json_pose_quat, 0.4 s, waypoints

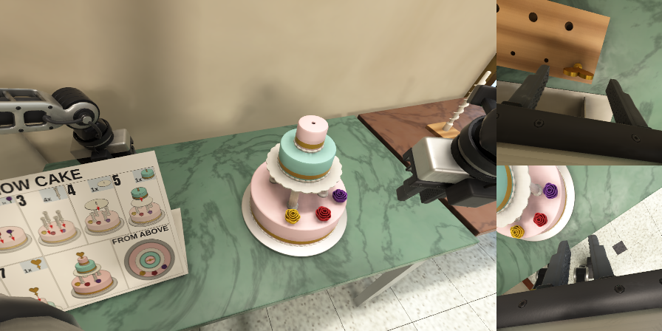R 409 -158 280, 29 5 -96, 18 -98 0, 25. L 405 466 132, 15 9 -98, 53 -85 0, 76. Base. Head 18 46. Camera 116 25 575, 66 21 -72, 31 -95 0
{"right": {"position": [0.409, -0.158, 0.280], "rotation": [0.014, -0.985, -0.087, -0.147], "gripper": 0.025}, "left": {"position": [0.405, 0.466, 0.132], "rotation": [0.024, -0.957, -0.276, -0.085], "gripper": 0.076}, "base": [0.000, 0.000, 0.000], "head": [0.315, 0.806]}

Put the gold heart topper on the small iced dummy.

{"right": {"position": [0.408, -0.158, 0.280]}, "left": {"position": [0.406, 0.465, 0.109], "gripper": 0.062}, "head": [0.313, 0.805]}
